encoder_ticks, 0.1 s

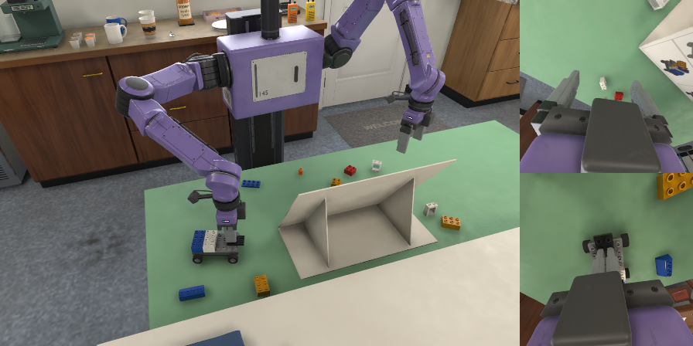R joints 107 55 55 95 -58 -81 -10, 526 -314 63, 0 0 -100, 93 -36 0, 6. L joints 158 14 -5 115 -4 -49 39, 449 320 162, 0 0 -100, 39 -92 0, 94. Torso joints 655. Base. Camera 1169 -444 787, -75 26 -62, 35 94 -3
3263,2674,2677,3123,1385,1122,1929,6,3845,2212,1991,3359,1997,1490,2487,94,655,0,0,2048

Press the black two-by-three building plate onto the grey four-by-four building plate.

3247,2667,2675,3115,1374,1136,1925,8,3842,2211,1993,3356,1999,1488,2488,94,654,0,0,2048
